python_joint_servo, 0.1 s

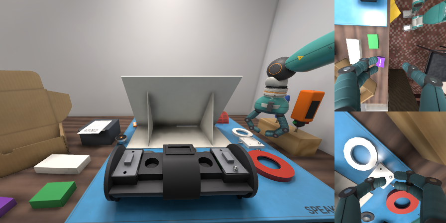R joints 89 68 -107 68 -67 63 -26, 523 -439 861, -1 1 -100, -81 -59 0, 14, tips 0 -16 129, 12 15 131, -12 15 131. L joints 84 82 -71 126 -82 84 -127, 359 260 985, 0 0 -100, -99 15 0, 53, tips 0 36 146, 12 -35 146, -12 -34 147. Torso joints 485. Base. Head -9 19. Camera 200 -15 1084, 93 -15 -32, -16 -99 0
right.servo_j([1.558, 1.189, -1.875, 1.179, -1.164, 1.091, -0.449])
right.gripper.move(0.014)
right.move_thumb(0.000, -0.016, 0.129)
right.move_index(0.012, 0.015, 0.131)
right.move_middle(-0.012, 0.015, 0.131)
left.servo_j([1.462, 1.434, -1.241, 2.195, -1.440, 1.464, -2.212])
left.gripper.move(0.053)
left.move_thumb(0.000, 0.036, 0.146)
left.move_index(0.012, -0.035, 0.146)
left.move_middle(-0.012, -0.034, 0.147)
torso.move(0.485)
base.move(0.000, 0.000, 0.000)
head.move(-0.164, 0.329)

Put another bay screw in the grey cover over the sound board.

right.servo_j([1.573, 1.183, -1.904, 1.190, -1.157, 1.076, -0.098])
right.move_thumb(0.000, -0.017, 0.129)
right.move_middle(-0.012, 0.014, 0.130)
left.move_thumb(0.000, 0.035, 0.146)
left.move_index(0.012, -0.034, 0.146)
